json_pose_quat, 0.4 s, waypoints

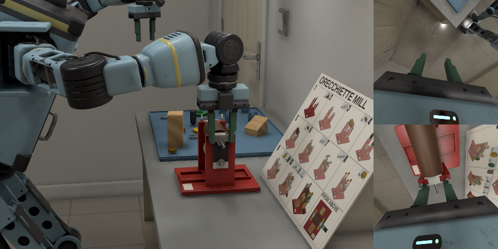R 511 -479 141, 0 1 -100, 100 2 0, 35. L 384 401 255, 0 0 -100, -89 -45 -1, 47. Base. Camera 279 -1715 543, 12 95 -28, 99 -12 -1
{"right": {"position": [0.511, -0.479, 0.141], "rotation": [0.004, -0.701, -0.713, -0.002], "gripper": 0.035}, "left": {"position": [0.384, 0.401, 0.255], "rotation": [0.003, -0.851, 0.526, 0.000], "gripper": 0.047}, "base": [0.000, 0.000, 0.000]}

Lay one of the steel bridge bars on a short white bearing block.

{"right": {"position": [0.511, -0.480, 0.144], "rotation": [0.003, -0.701, -0.713, -0.003], "gripper": 0.047}}
